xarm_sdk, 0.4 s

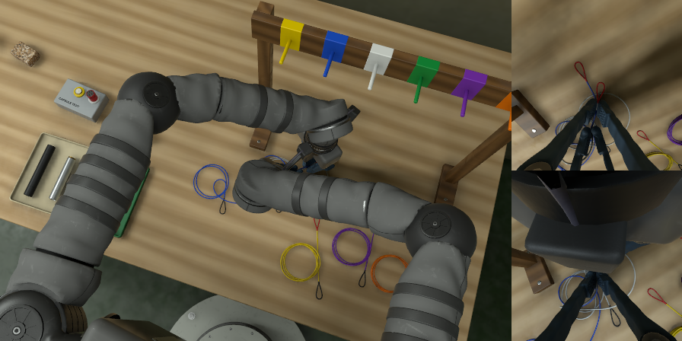R 513 53 31, 47 -13 -87, -26 -97 1, 1. L 554 26 21, -3 2 -100, -53 -84 0, 1. Camera 178 -36 1142, 26 15 -95, 44 -90 -2
right.set_servo_cartesian([513.4, 52.9, 31.4, 179.5, -29.1, -14.9])
right.set_gripper_position(4)
left.set_servo_cartesian([554.2, 26.2, 21.5, -179.9, 2.2, -32.3])
left.set_gripper_position(6)

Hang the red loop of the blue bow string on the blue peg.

right.set_servo_cartesian([512.1, 54.5, 32.2, 179.6, -29.1, -14.8])
right.set_gripper_position(0)
left.set_servo_cartesian([555.4, 25.9, 21.5, -180.2, 1.8, -32.3])
left.set_gripper_position(81)
